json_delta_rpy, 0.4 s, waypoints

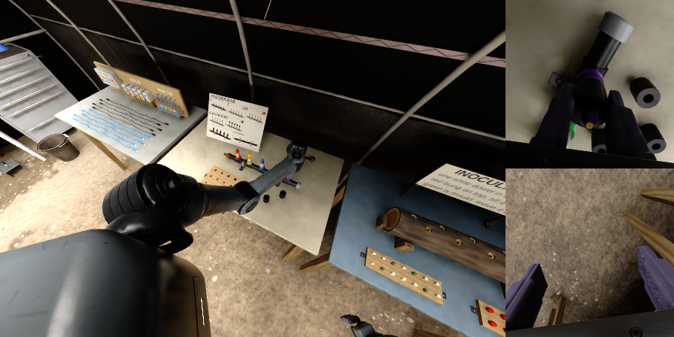R 468 -163 925, 0 0 -100, 0 100 0, 94. L 528 509 932, 0 0 -100, -47 -88 0, 33. Base. Head 73 55. Camera 180 69 1720, 16 55 -82, 96 -29 0

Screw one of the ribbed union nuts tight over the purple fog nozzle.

{"right": {"position": {"x": 0.5, "y": 0.3, "z": 0.1}}, "left": {"position": {"x": 0.4, "y": 1.7, "z": -0.1}, "rotation": {"roll": 0.0, "pitch": -0.1, "yaw": -50.8}, "grip": 0.29}, "base": {"forward": -0.1, "left": 0.1, "turn_left": 0.0}}
